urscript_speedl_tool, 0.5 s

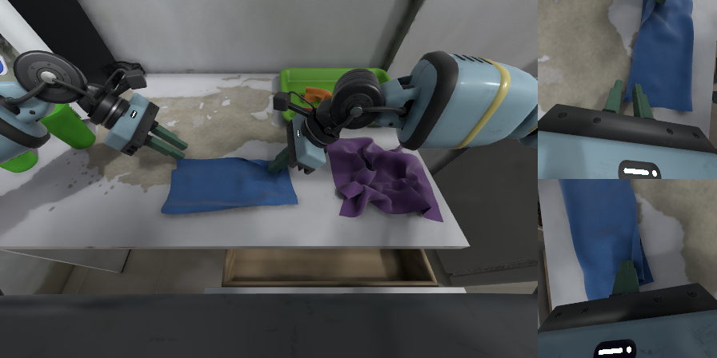R 13 351 257, -57 82 -1, -1 1 100, 0. L -204 333 292, 61 80 1, 2 0 -100, 20. Base. Head 0 57. Camera 495, 0 84 54, 100 0 0

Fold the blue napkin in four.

speedl(in_tool([-0.007, 0.052, -0.003, 0.00, 0.00, 0.00]), a=5) # right
rq_move(253) # right
speedl(in_tool([0.000, 0.000, 0.000, 0.00, 0.00, 0.00]), a=5) # left
rq_move(209) # left
set_base([0.000, 0.000, 0.000])
set_head([0.00, 0.00])
